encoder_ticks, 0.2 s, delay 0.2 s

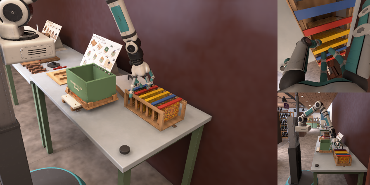R joints 25 50 106 31 6 10, 598 -231 184, 33 -9 -94, 39 -89 23, 30, tips 0 -23 147, 113 -37 129, 13 19 146, -13 18 146, -112 -37 129. Torso joints 886. Base. Camera -189 -1037 718, 60 65 -46, 75 -65 6
2328,2613,3249,2403,2114,2157,30,0,-23,147,113,-37,129,13,19,146,-13,18,146,-112,-37,129,886,0,0,2048

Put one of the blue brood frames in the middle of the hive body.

2277,2661,3160,2222,2221,2544,30,0,-23,146,113,-37,129,13,19,146,-13,18,146,-113,-37,129,886,0,0,2048
